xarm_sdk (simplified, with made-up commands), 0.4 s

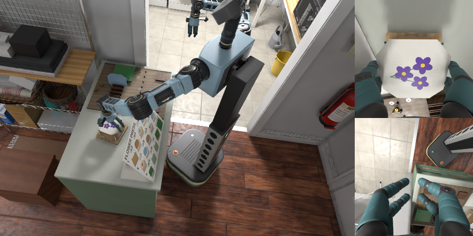R 418 -254 1146, 0 0 -100, -70 71 0, 16, tips 19 -16 131, 19 16 131, -19 16 131, -19 -16 131. L 386 525 902, 0 0 -100, 93 36 0, 112, tips 19 72 127, 19 -75 127, -19 -74 126, -19 72 128. Base. Camera -329 914 2142, 30 -47 -83, -76 -65 9
right.set_servo_cartesian([418.2, -254.0, 1146.1, 179.9, 0.0, -135.2])
right.set_gripper_position(121)
right.move_thumb(18.5, -16.3, 131.4)
right.move_index(18.6, 15.8, 131.1)
right.move_middle(-18.6, 16.2, 131.1)
right.move_ring(-18.6, -16.2, 130.7)
left.set_servo_cartesian([386.5, 525.2, 902.3, -180.0, 0.2, 111.3])
left.set_gripper_position(850)
left.move_thumb(18.6, 72.2, 127.4)
left.move_index(18.6, -74.6, 126.5)
left.move_middle(-18.6, -73.7, 126.3)
left.move_ring(-18.6, 72.4, 127.6)
base.move(0.0, 0.0, 0.0)

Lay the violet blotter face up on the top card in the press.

right.set_servo_cartesian([418.3, -254.5, 1145.9, 179.9, 0.0, -135.2])
right.move_index(18.6, 15.8, 131.0)
right.move_middle(-18.6, 15.9, 131.2)
right.move_ring(-18.6, -15.8, 130.7)
left.set_servo_cartesian([384.4, 528.2, 901.6, -180.1, 0.0, 111.1])
left.move_thumb(18.6, 67.9, 129.3)
left.move_index(18.6, -68.9, 129.4)
left.move_middle(-18.6, -66.1, 129.5)
left.move_ring(-18.6, 64.8, 131.0)
